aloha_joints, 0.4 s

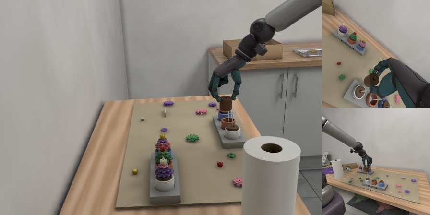R joints -62 19 -66 119 54 23 -47, 502 46 182, 0 0 -100, 100 7 0, 33, tips 15 22 124, 24 70 125, 6 69 125, -10 43 56, -22 41 51. Torso joints 719. Base. Camera 623 1150 575, 8 -93 -36, -100 -6 -5
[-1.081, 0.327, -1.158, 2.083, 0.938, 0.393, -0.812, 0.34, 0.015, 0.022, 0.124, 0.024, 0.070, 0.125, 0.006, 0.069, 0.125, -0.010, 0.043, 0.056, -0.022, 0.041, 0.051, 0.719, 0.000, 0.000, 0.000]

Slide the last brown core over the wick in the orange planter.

[-0.787, 0.249, -1.082, 2.130, 1.048, 0.448, -1.151, 0.19, 0.016, 0.035, 0.121, 0.023, 0.063, 0.124, 0.006, 0.065, 0.123, -0.010, 0.042, 0.056, -0.021, 0.041, 0.052, 0.720, 0.000, 0.000, 0.000]
